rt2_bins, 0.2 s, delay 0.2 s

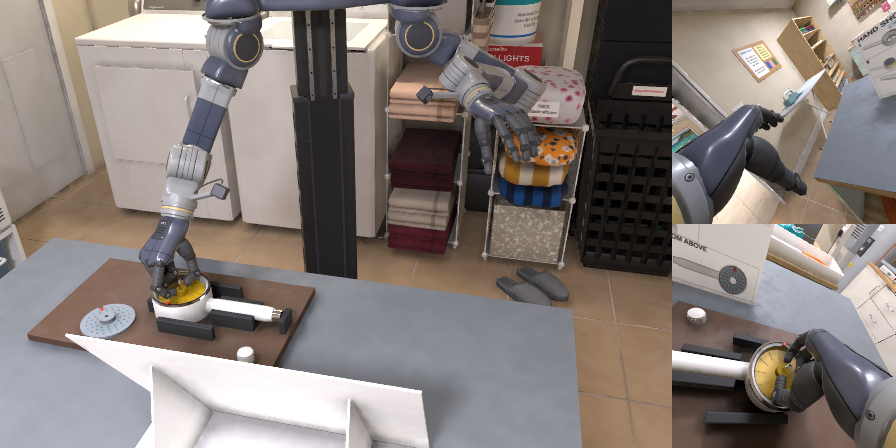R 541 -345 65, 14 15 -98, 75 -66 1, 12, tips 18 28 107, 18 65 108, 6 44 63, -10 42 56, -22 42 51. L 499 270 250, 56 10 -82, -81 -14 -57, 96, tips 15 12 123, 21 -106 124, 4 -106 125, -13 -107 122, -28 -104 102. Base. Camera 1489 -160 726, -86 10 -50, 13 99 -4

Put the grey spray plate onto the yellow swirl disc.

0 128 116 155 125 132 117 192 128 128 128 128 128 128 128 128 129 128 127 132 128 128 130 128 128 128 128 128 128 0 128 128 128 128 128 128 128 128 128 128 128 128 128 128 128 128 128 128
